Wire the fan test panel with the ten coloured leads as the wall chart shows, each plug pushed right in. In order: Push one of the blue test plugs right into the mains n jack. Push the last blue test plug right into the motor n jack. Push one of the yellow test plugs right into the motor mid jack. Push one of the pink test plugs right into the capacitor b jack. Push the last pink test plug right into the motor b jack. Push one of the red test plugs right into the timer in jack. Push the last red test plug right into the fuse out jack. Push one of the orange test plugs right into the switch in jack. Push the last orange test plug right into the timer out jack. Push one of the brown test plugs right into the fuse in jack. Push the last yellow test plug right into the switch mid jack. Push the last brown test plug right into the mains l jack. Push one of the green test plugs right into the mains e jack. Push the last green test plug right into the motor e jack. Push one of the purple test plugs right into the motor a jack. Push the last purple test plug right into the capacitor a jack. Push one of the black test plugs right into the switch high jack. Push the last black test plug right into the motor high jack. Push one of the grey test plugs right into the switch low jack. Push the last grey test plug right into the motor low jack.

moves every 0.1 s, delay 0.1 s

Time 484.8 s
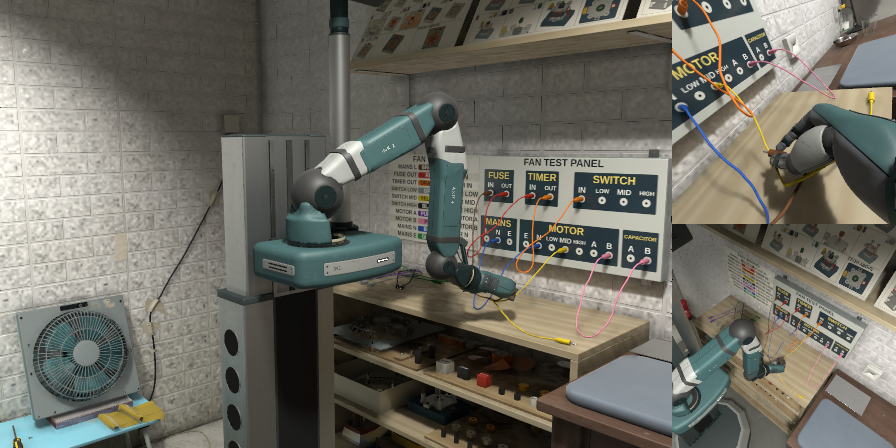C507 R610594632542546578584514447000t515537625i516559626m507545564e559480604

hold
R504499492499502501500
R510498484499504501500
R513498479499505500500
R514500478498504500500
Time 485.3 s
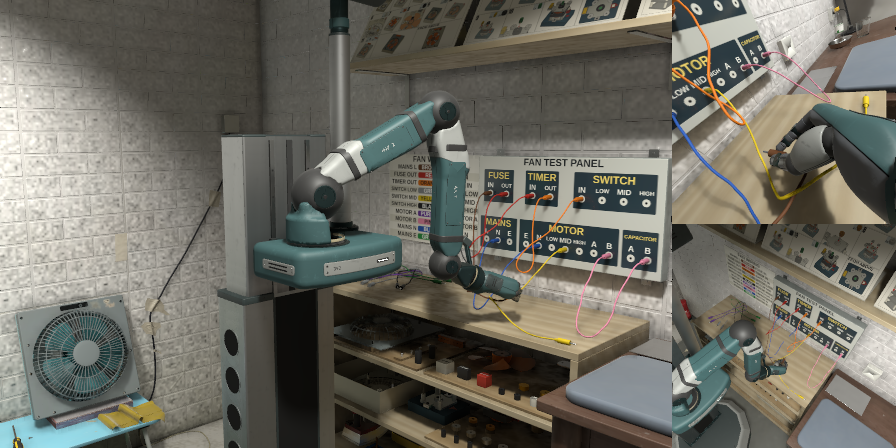C507 R612594628544547576582514444000t515537625i516559626m507545564e559480602

R515503477496504499500
R515505478495503499500
R515508479494502499500
R515511480493501499500
R513516483493500498500
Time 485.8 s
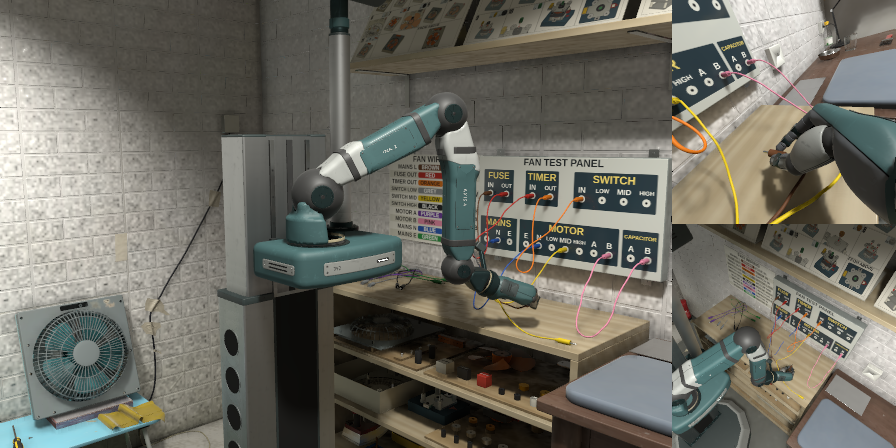C507 R621597616549553569579508439000t515537625i516559626m507545564e562481595

R511520486493500498500
R507520491495499499500
R505517495496499500500
R502510497
hold
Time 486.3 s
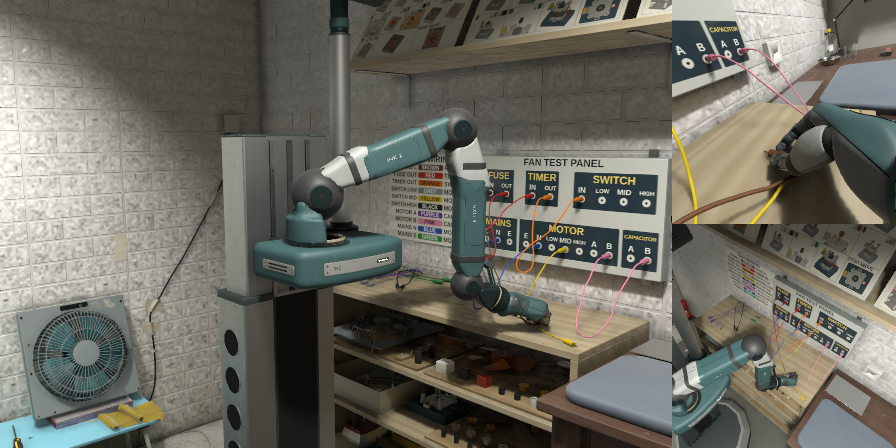C507 R625607611549559564579501439000t515536625i516558626m507545564e567490592

Rt500509497i502491497
Rt500510497i502490497
Rt500511496i502488496
Rt500513496i502487496m500500499
Rt500508498i501492498
